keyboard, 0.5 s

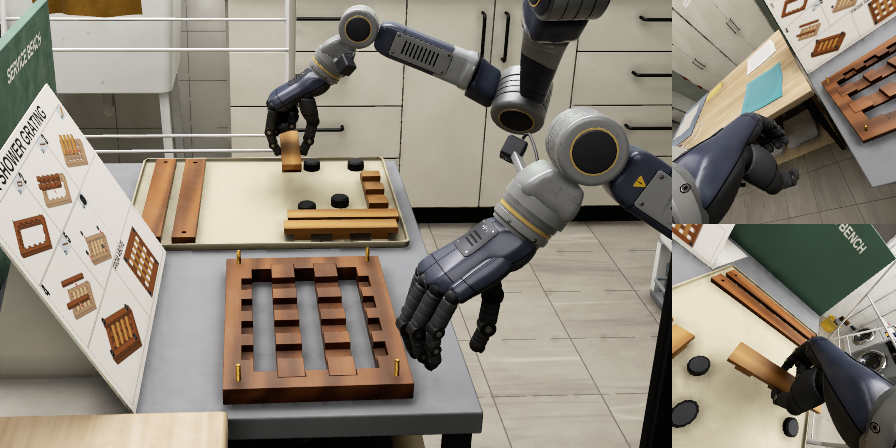R -68 591 1648, 0 100 0, -100 0 -6, 16, tips 15 26 124, 15 68 125, 6 45 63, -10 42 56, -22 41 51. L 124 520 882, 0 100 0, 98 0 22, 41, tips 15 -19 124, 21 -75 125, 4 -75 125, -12 -75 122, -27 -78 109. Base. Camera 1545, 1 41 91, 100 -2 0

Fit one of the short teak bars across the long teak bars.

R> d6 f1 s62 q11 x15
